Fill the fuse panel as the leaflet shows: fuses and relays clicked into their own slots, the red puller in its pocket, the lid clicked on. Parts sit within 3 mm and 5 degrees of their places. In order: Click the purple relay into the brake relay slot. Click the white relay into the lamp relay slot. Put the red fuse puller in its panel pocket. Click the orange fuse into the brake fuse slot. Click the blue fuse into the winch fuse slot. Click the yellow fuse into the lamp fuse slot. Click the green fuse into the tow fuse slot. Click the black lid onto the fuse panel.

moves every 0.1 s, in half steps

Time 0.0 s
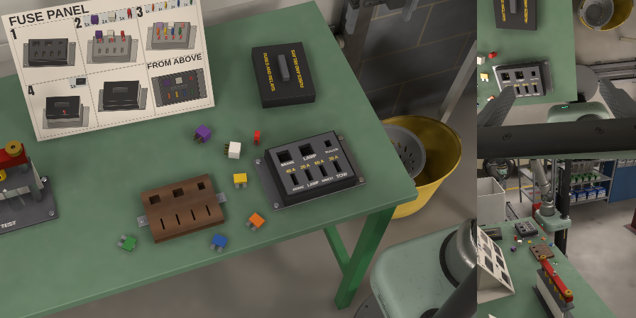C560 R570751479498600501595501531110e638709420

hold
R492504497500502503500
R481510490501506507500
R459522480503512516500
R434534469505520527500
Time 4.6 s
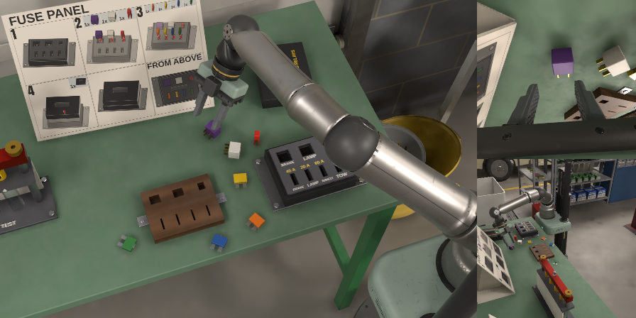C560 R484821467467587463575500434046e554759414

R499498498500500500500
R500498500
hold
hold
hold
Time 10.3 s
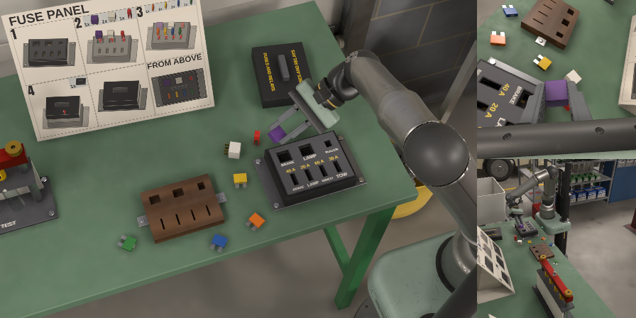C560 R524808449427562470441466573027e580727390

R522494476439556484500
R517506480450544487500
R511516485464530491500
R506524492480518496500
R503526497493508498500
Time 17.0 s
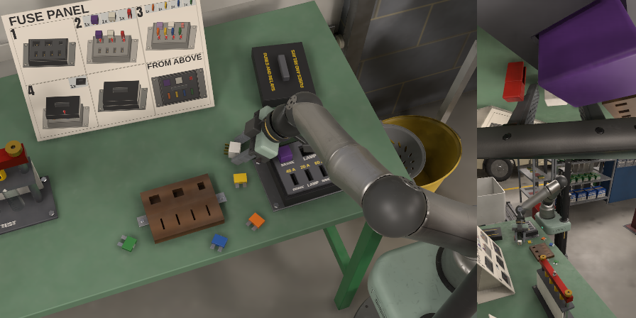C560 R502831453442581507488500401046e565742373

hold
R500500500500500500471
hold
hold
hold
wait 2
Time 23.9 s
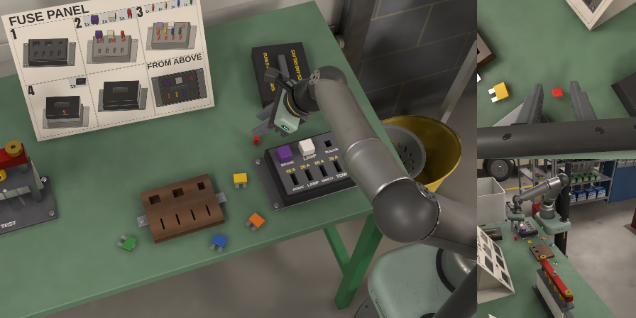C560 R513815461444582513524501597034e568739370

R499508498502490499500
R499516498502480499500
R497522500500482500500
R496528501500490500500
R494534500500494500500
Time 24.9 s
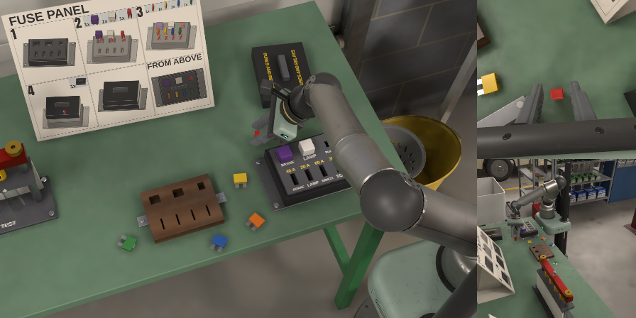C560 R512826461443582506511500599034e564742376

R500500500
R500500500500500500466
hold
hold
hold
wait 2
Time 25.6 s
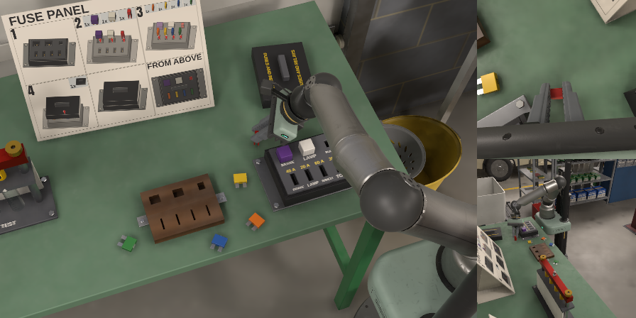C560 R512826461443582506511500599015e564742376

R498484501
R500466500
R509438498500498500500
R517418496500494500500
R540422492500486500500
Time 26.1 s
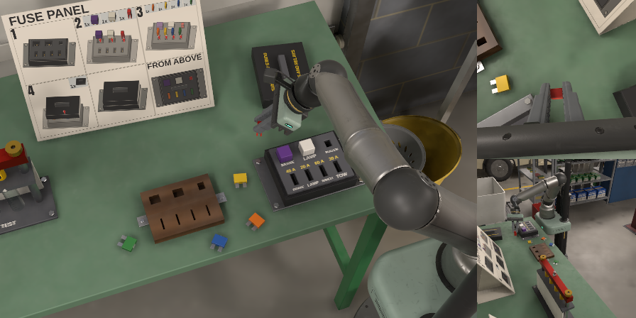C560 R514813461443582506510500600015e570737375

R565440487500478497500e549460503
R591466483500470497500e553458513
R608488479499464498500e559454523
R612498478497464500500e560456530
R602504478497466500500e553464531
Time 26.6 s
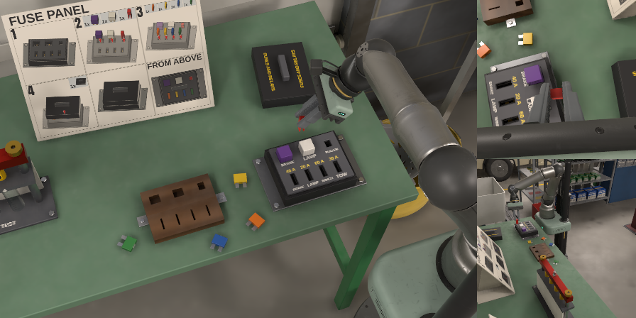C560 R539804456444582490482500598015e586725378

R581520484498472501500e534478531
R558536490500480500500e517490530
R530538493500490500500e501498523
R510530497500496500500e492502515
R503516500e494502508
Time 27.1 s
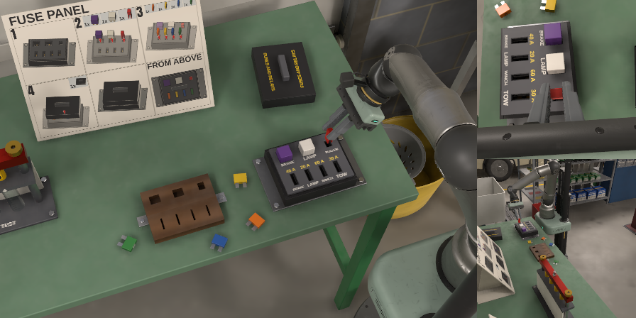C560 R552812453446582481467500594015e590721385

R501506502e498502501
hold
hold
R500504500
R500508500
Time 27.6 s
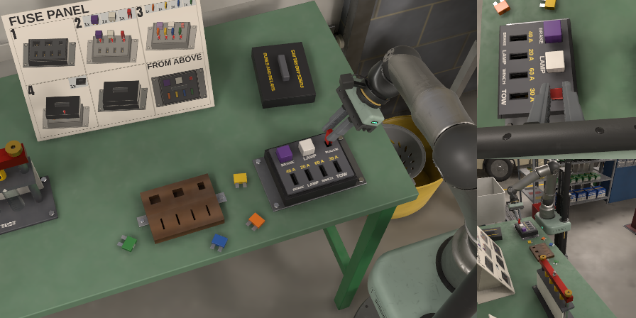C560 R552813453446582481467500594015e590722385

R500512500
R499514498499500498500
R500516500
R500518500
R500518500
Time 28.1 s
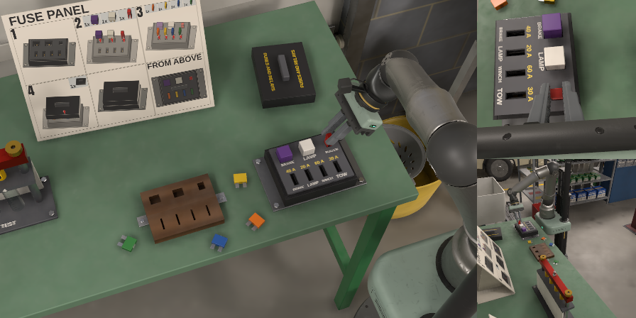C560 R552816453446582480467501594015e587723387

R500516500
hold
R500502500
hold
hold
R500500500500500500514
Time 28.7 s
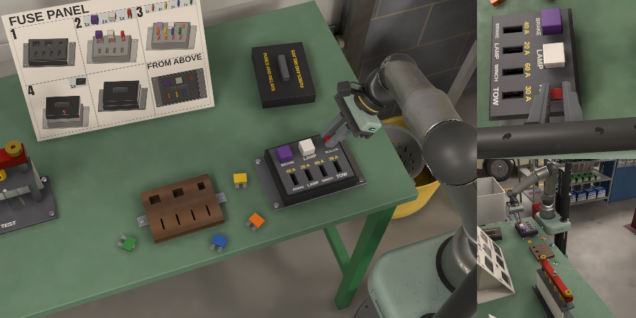C560 R552819453446582480467501594015e586723388

hold
hold
hold
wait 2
R500484500
R499464498501498502500
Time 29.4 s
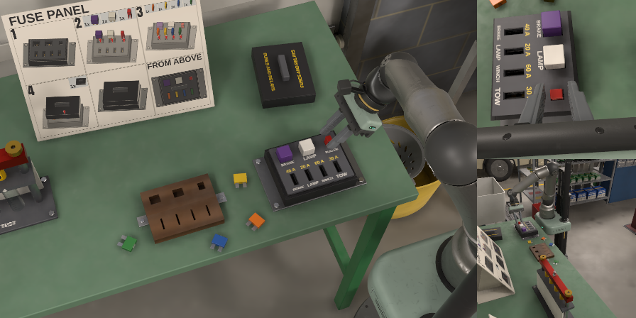C560 R552817453446582480466500594029e587723387

R496444495507490502500
R491436492513480502500
R482456482521460506500
R475482474532440510500
R470500468540424513500e527488498
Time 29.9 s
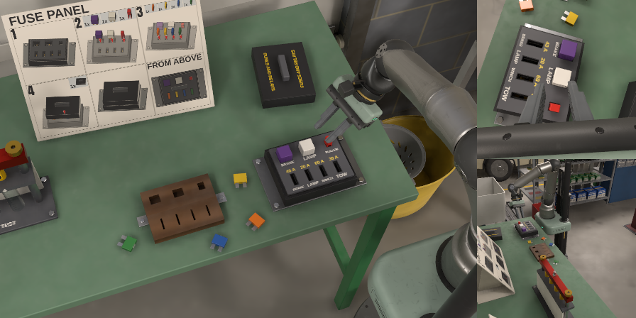C560 R548806450448583478441484579029e597719383

R466508460543414516518e524490503
R463512460544410518500
R463510460544410521500
R463508460542410522500
R465510462542408522500
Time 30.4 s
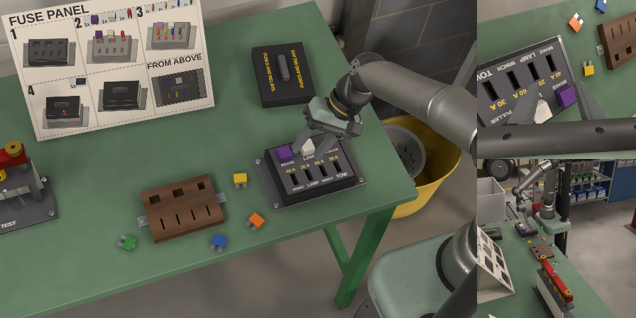C560 R537809438455585471414451487047e603716385

R465510462541408523500
R463510460539408524500
R465510462535410525500
R466510460535408525500
R465510462535408528500
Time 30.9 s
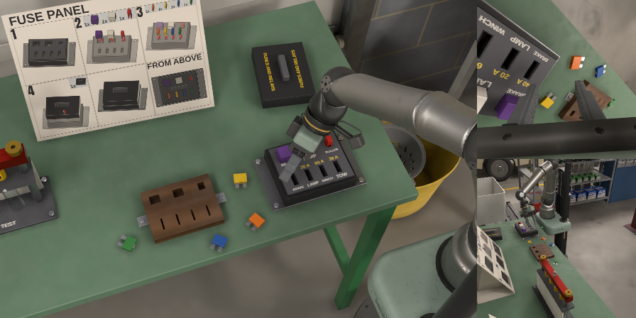C560 R529811428462586466465453419047e601717386

R463508460533408530500
R463510460532406531500e480506504
R463510460530406532500e480508504
R466510463527410532500e470514489
R469510463523416530500e467516486
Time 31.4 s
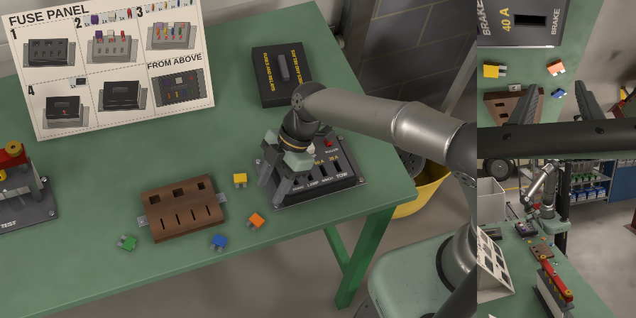C560 R518814416470587460561485422047e594720385

R474516470518432524500e470516489
R482524482513452518500e467518483
R490530488508472512500e470516486
R496530495502488506500e479512494
R500518500
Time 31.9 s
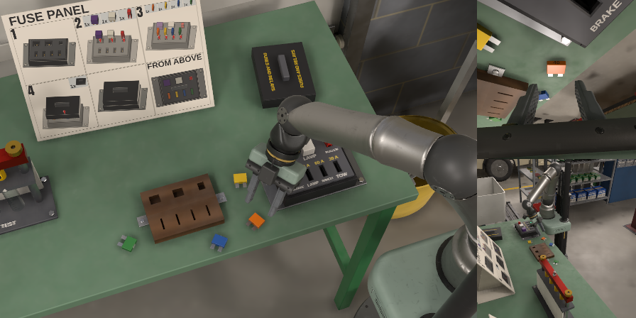C560 R515821412473587458583500445047e586724382

hold
hold
R500506500500510500500
R500514497500518500500
R502522496500516500500
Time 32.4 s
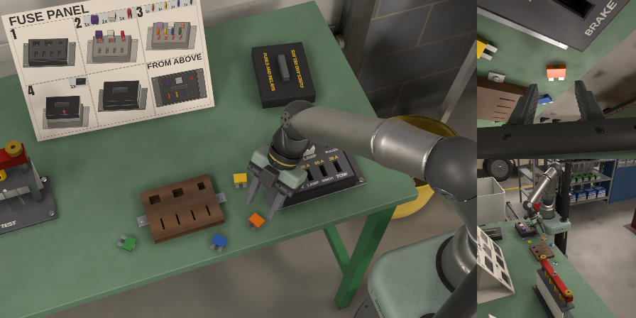C560 R515823412470586460580500439047e586724381

R499530496500510500500
R497534497
R497532497
R500524497
R499516498e487508490
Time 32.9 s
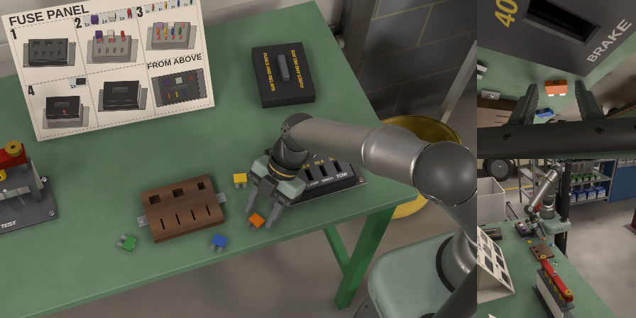C560 R514831411468586461577500436047e583726380

Re491506489
R499502498
hold
R500500500500500500471
hold
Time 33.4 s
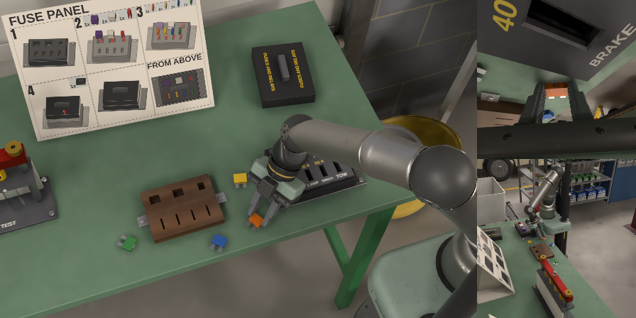C560 R514832411468586461577500436029e581727379

hold
hold
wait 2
R500484500
R500466500500502500500
R497444503499508498500
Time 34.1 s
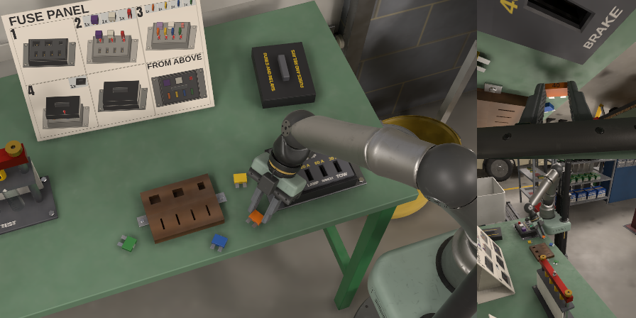C560 R514827411468586462576499435028e584726379

R494434508493520495500
R490444516484540490500
R487466522474558485500
R482482528467572483500
R482490531460582481500e487506506
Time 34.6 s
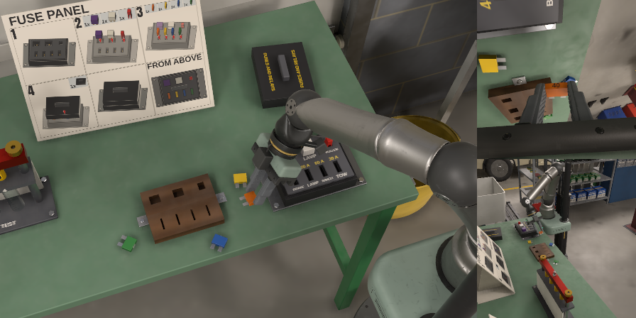C560 R510816416459583462534475409028e587724379

R485492531455588478500e488504508
R490492532452586478500e491504505
R496492529449584480500e494502505
R499490527448582482500e500500506
R507490523445580481500e506496508
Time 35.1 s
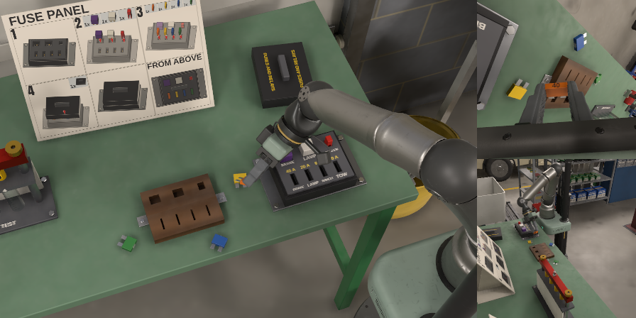C560 R509813425444574464456436437028e585725380

R514490520441578480500
R523490517436576481500
R529490515435576482500
R536490514435572482500
R542490512432570482500
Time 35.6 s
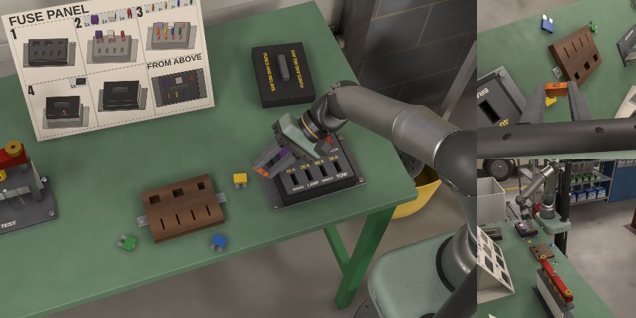C560 R517810429431564466428435525028e590722383

R548490507428568483500e548476519
R552490506426566484500e556474523
R555490506427560486500e556478523
R552494503431554487500e554482523
R544504502444542490500
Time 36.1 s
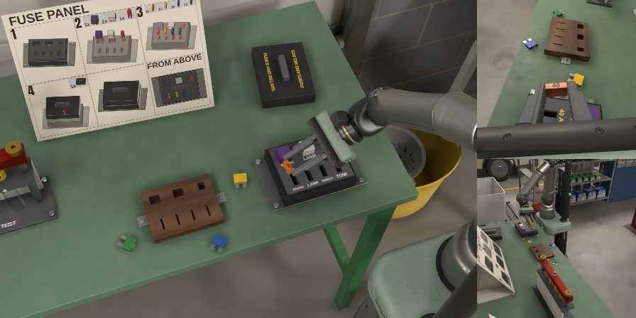C560 R531808430420552470457485589028e605715388

R531514502459530492500
R517524501476516497500
R507526499490506498500
R500518500
R500506500500500500500
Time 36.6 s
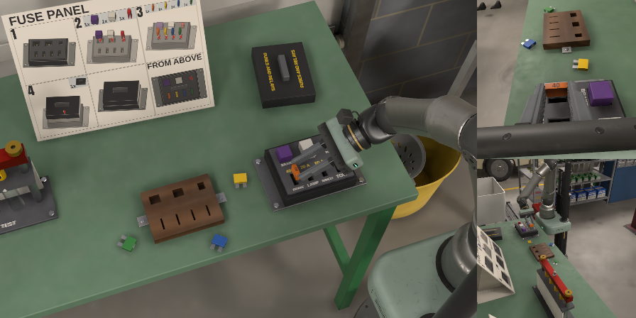C560 R534813431418550471467500594028e600717389

hold
R500500500
hold
R500508500
R500516500
R500518500
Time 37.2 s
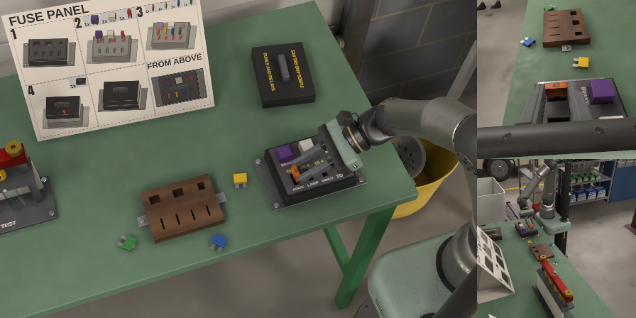C560 R534815431418550471467500594028e597718389

R499516498
R500516500
R500518500
R500522500
R500522500
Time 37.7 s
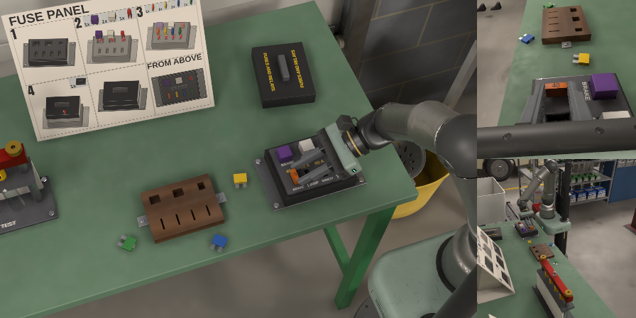C560 R534818431417548471467500594028e591721390

R499522498
hold
R499506498
R500498500
R500496500499500496500
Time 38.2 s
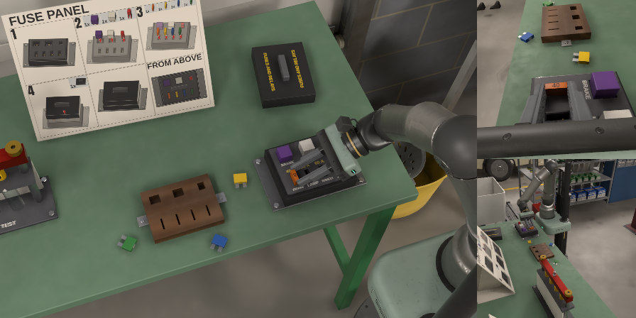C560 R534819431418550471467500594028e591721389

hold
hold
R502496499498500501514
hold
hold
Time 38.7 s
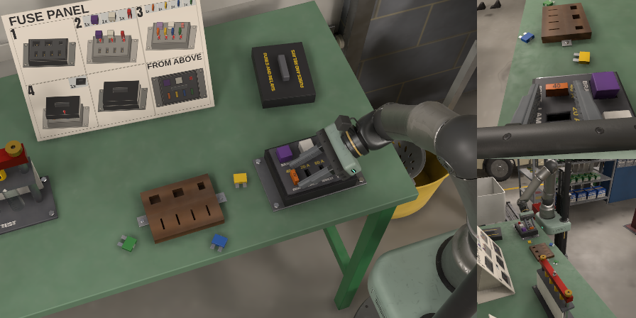C560 R534819431418550471467501594042e591721389

hold
hold
hold
R500484500
R499464498503498500500
R496444495510492502500e592466500
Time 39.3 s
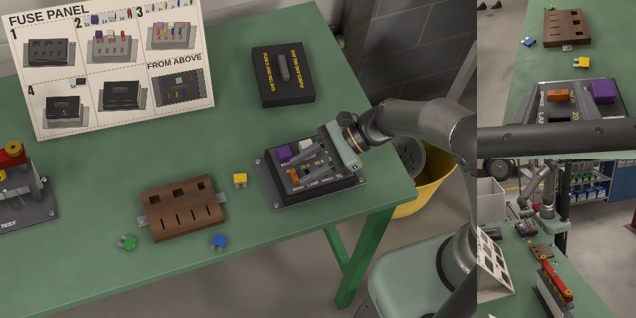C560 R534814430419550471466499594042e596718389

R489436493520484504500e611464510
R484454487535470507500e569480507
R473482481552456511500e510496494
R465502475564444516500e470508483
R463508471571434521492e453514479
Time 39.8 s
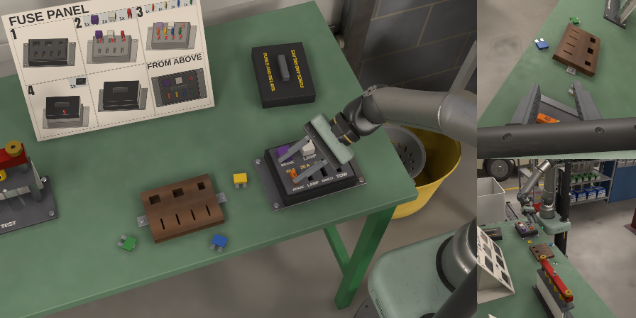C560 R527806425426556464436456563042e608714388

R461512470570428524500e449516480
R463512471567426527500
R463510471567426529500
R461510470564424532500
R463510469560422533500
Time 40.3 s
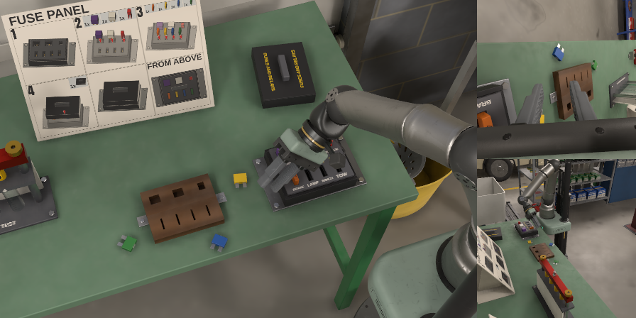C560 R517809417439564454440424474034e595719383

R463512471557422533500
R463510471554420536500e462518496
R463510471551418538500e465518499
R463510471548416541500e465522499
R463510471546416542500e465522499
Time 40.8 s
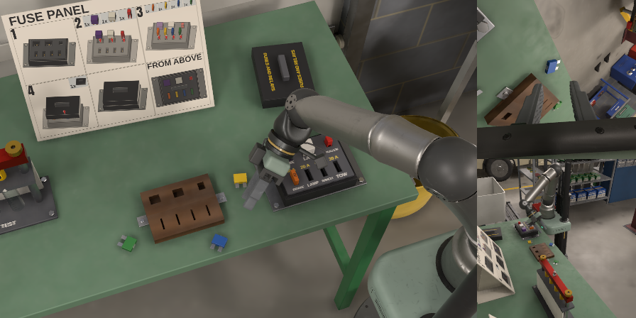C560 R506812409455570445513444418034e584725382

R463510471542416543500e463522500
R463508471538416544500e459526498
R464510473533416545500e453536488
R468510475528420542500e456538488
R472516479521436534500e457538484
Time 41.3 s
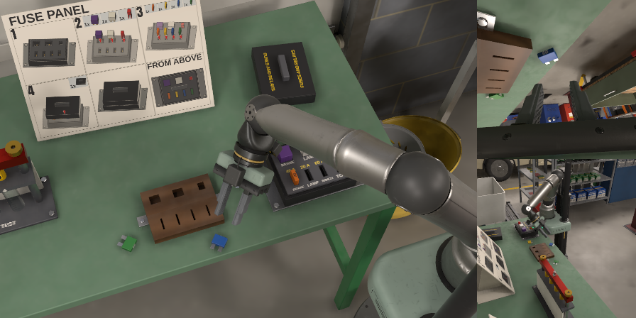C560 R496815402471574439584489447034e573733380

R481524487515454527500e464534486
R489530491507474515500e475524492
R495528497501490507500
R497516500500498503500
R500506500
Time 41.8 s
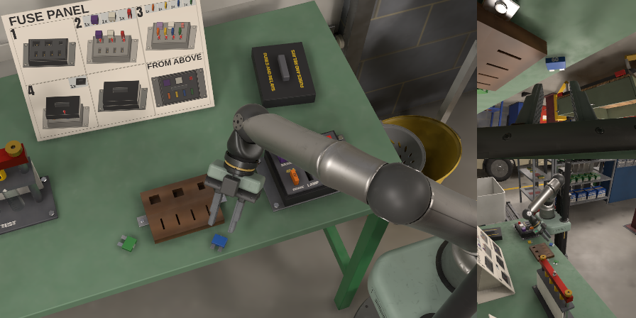C560 R494821400475574438592500462034e567739378

hold
hold
R500506500
R500512497
R499522496
R498530494500498500500
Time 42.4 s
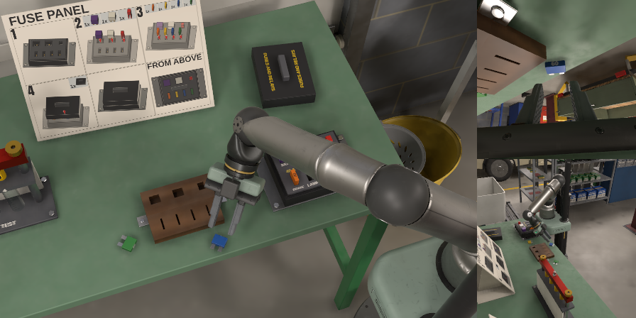C560 R494823400475574438592500462034e566740378

R498536494
R499534493
R499526496
R499516498e491514489
Re492510488
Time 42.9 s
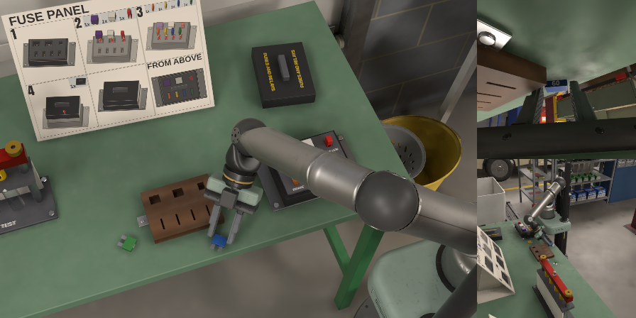C560 R494831398475574438593500462034e562744376

hold
hold
R500500500500500500484
hold
hold
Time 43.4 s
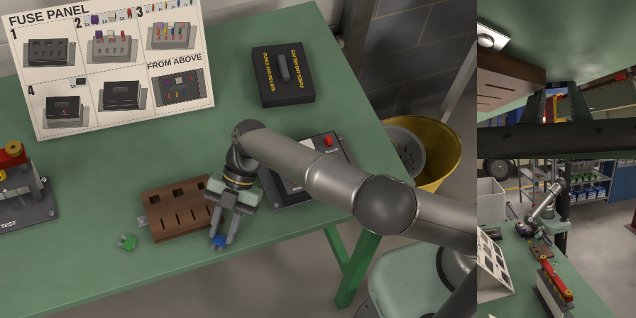C560 R494831398475574438593500463028e562745376

hold
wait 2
R500486500
R500466500
R501436504500504497500
R502416509498512491500
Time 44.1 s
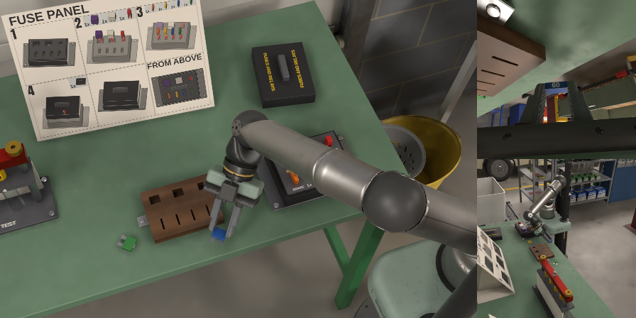C560 R494821399475574438592498460028e565741375

R505420515493528482500
R506438526488546473500
R510464536482564463500
R512484542476576457500
R515496545472580455500
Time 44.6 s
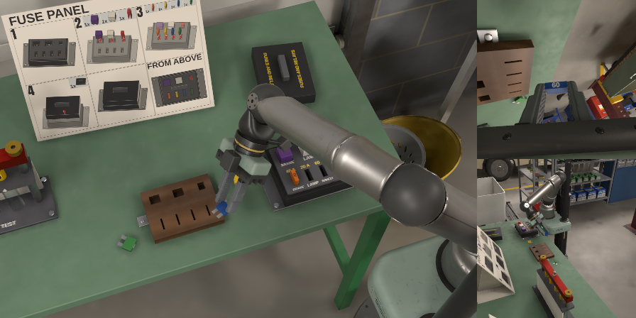C560 R496809408465575443552464422028e571736375

R520496546470582455500
R524496543468582456500
R529496541467582458500
R535498541465582459500
R540496537462582461500
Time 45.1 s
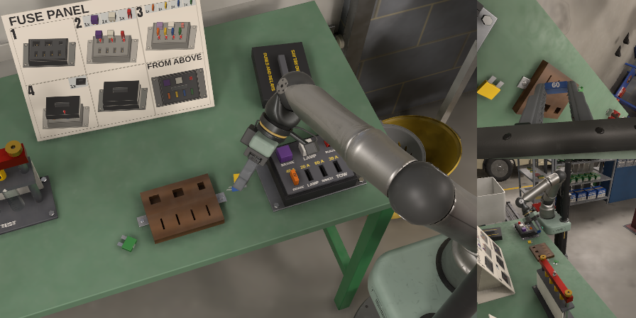C560 R503808419455574450475436427028e574733375

R545496535460582463500
R553496534457582465500
R558496532454582468500
R564496529453580469500
R570496527450580469500
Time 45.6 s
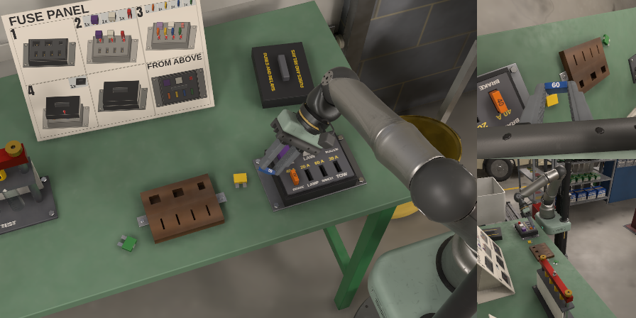C560 R518807428443572460422438499028e581728374

R576496525447580472500
R580496523447578474500e532484491
R582496522445578476500e525490489
R581498521446572480500e518492490
R577500516449566483500e510494497
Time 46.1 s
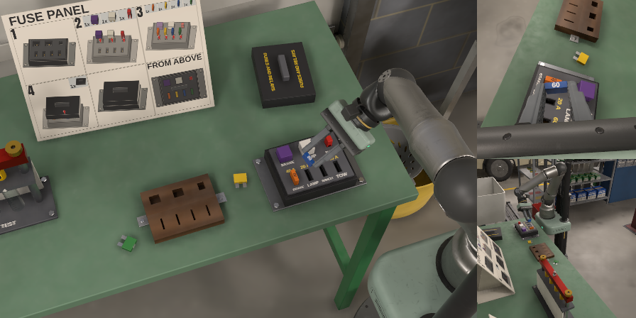C560 R543806435432568472446481582028e589724372

R559516513460550487500e501496507
R542532509472534492500e494500518
R524536506485520495500e491500521
R508530501e491500518
R500516500e495502510
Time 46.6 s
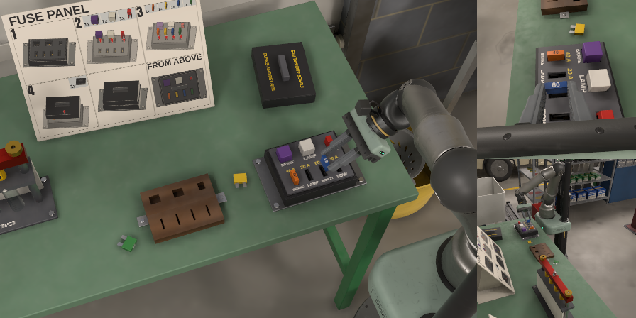C560 R550813436430567475466500594028e588724376

R500506500500500500500
R500500500
hold
R500500500
R500508500
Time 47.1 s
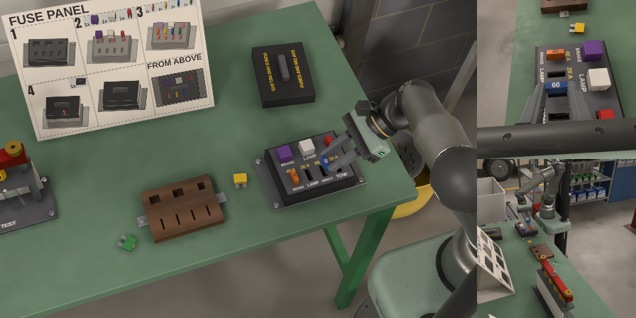C560 R550814436430567475466500594028e588724376

R498516501
R498518501
R500518500500502500500
R500516500
R500518500
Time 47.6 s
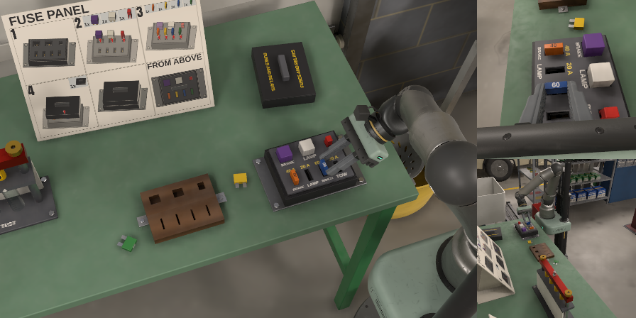C560 R550818436429566475467500594028e586724379

R500520500
R500522500
R500524500
R500514500
R500506500
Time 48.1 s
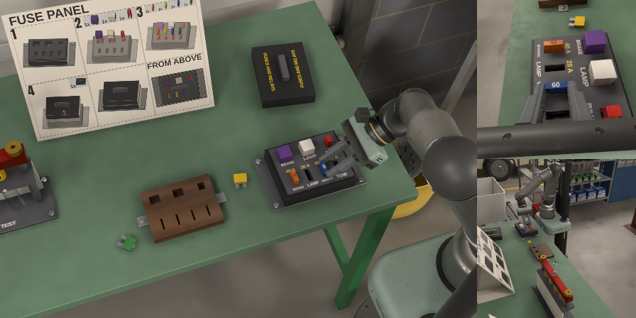C560 R550820436428565475467500594028e585724382

R500498500
R500496500
hold
hold
R501496502498500501514
hold
